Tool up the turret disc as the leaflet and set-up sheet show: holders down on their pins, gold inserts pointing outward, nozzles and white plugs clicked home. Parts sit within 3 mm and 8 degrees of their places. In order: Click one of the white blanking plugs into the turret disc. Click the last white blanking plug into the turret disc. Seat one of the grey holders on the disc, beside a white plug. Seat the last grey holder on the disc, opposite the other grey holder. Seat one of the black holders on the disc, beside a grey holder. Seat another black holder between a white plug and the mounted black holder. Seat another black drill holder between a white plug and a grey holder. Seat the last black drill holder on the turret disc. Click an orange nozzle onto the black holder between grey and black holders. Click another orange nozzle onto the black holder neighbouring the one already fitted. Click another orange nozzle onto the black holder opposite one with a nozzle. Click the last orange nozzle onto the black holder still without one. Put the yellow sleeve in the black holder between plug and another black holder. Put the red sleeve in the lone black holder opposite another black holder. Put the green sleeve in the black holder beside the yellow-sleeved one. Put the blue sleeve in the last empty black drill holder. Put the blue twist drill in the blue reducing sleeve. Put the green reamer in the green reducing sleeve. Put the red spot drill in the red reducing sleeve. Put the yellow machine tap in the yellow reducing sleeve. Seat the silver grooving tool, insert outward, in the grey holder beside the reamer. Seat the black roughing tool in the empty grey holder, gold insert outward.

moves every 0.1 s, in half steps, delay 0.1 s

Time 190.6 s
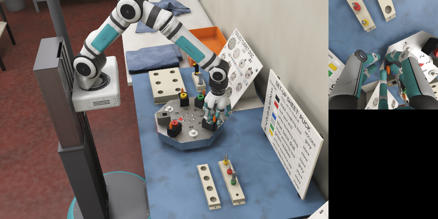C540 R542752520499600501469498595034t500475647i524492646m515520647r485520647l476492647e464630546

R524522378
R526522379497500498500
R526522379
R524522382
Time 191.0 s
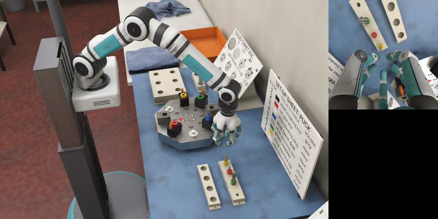C540 R548757493499600501469499595034t500475647i524492646m515520647r485520647l476492647e470643533

R521524397
R517530417
R513556443
R507584466
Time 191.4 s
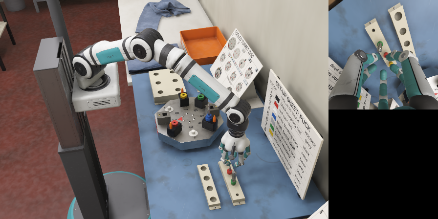C540 R552765474499600501469499595034t500475647i524492646m515520647r485520647l476492647e475659522

R503598485
R500596497
R498576503
R498550503
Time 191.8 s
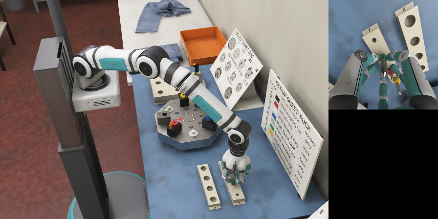C540 R553785472499600501469499595034t500475647i524492646m515520647r485520647l476492647e478673519

R499522502
hold
R496498502
hold
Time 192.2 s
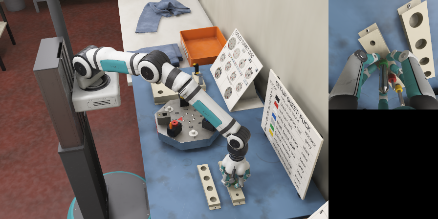C540 R553789472499600500469500595034t500475647i524492646m515520647r485520647l476492647e479675519

Rt500502500i499500501m499498500r501498500l502501500
R498496503t500505500i496501501m497496500r503496500l506502500
Rt500505500i495501500m497496500r503496500
Rt500505500i494502500m497496500r503495500l506502500
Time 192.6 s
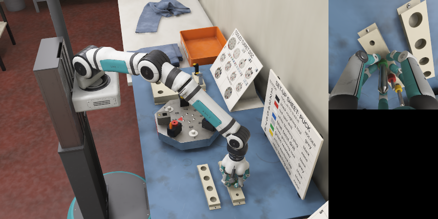C540 R553788472499600500469500595027t500479647i522493647m513517647r487517647l480494647e478674519

R498498503t500505500i494502500m497495500r503495500l506502500
Rt500505500i494502500m497495500r503495500l506502500
Ri494502499m498497499r504495499l502501499
Rt500504498i494502497m496496497r504496497l506502496
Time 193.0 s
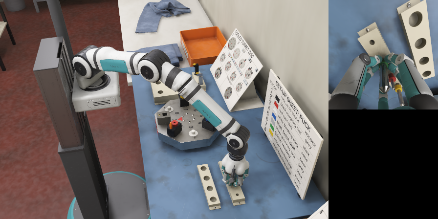C540 R553788472499600500469500595020t500483648i517494648m511515648r489514648l483495648e478674519

Rt500508495i489504493m493490493r507490493l513504492
Rt500512493i483506489m489486490r511486489l519506489
Rt500512493i483506489m489485489r511485489
hold
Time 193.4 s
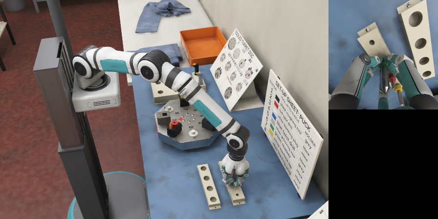C540 R553789472499600500469500595017t500484646i516495647m510514647r490513647l485495647e479674519

Rr510486490
Rm490486490
hold
hold
R498494503
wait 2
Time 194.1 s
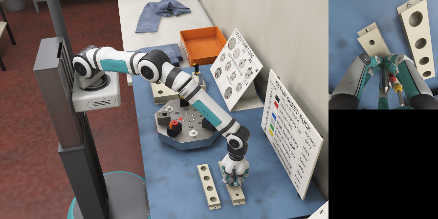C540 R553788472499600500469500595017t500484646i516495647m510514646r490513647l485495647e479674519

hold
R496476502
R497454505
R498436513
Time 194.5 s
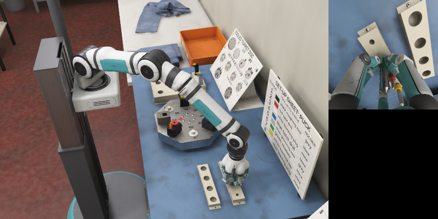C540 R553786473500600500469500595017t500484646i516495647m510514646r490513647l485495647e478670520

R501430530500498500500
R514434561500496500500
R529446588500496500500
R538464595500496500500
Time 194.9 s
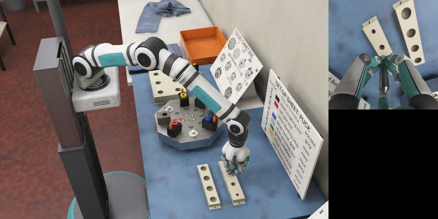C540 R555772482500600500467500595017t500484646i516495647m510514646r490513647l485495647e477659527

R539476591500494500500
R533480592500494500500
R528476600500494500500m488487490r513487489l517507489
R521474613502492501500
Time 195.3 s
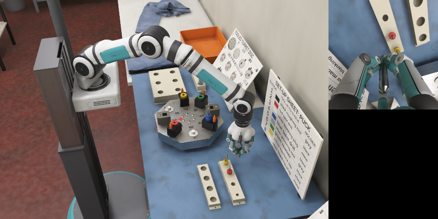C540 R563767502500600499464501593017t500484646i516494646m512513647r489513647l485494647e480655537

R517472622503490500500
R505472626501490498500i484506491m487488491l516507490
R492472626500490500500
R479470624500490500500
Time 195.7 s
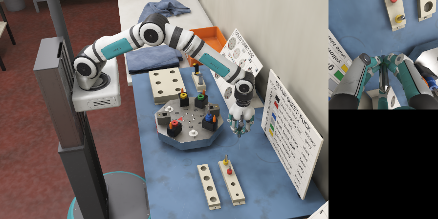C540 R565762528500600500457500590017t500485646i516495647m512513647r489513647l485495647e479647550

R465470620500490500500m486488490r514487490
R451470615502490501500
R439472611502490501500
R431474603503490500500
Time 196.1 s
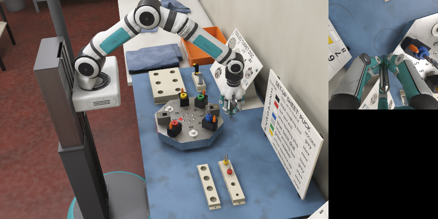C540 R557756554500600499450500587018t500485646i516495647m511514647r489513647l485495647e471635562

R424476595502490501500
R420476583t500509495m485488490r515487489
R418480575502496501500
R422484570502496501500
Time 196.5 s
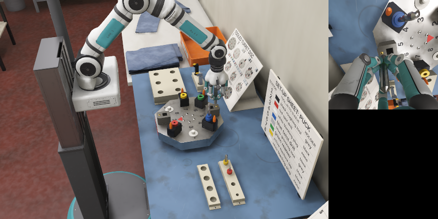C540 R540752574500600500446500584018t500485646i516495647m511514647r489513647l485495647e459624570

R434492566500496500500
R457504551
R477514530
R492512511
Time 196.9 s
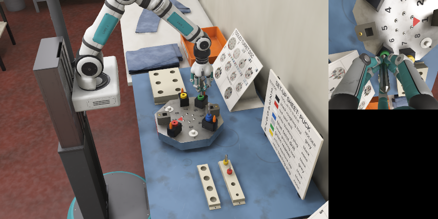C540 R528752587501600499444501583018t500485646i516495647m511514647r489514647l485495647e454620574

R497504500502500501500
Ri485505491m484488489r516487488l516507490
R498496496
hold
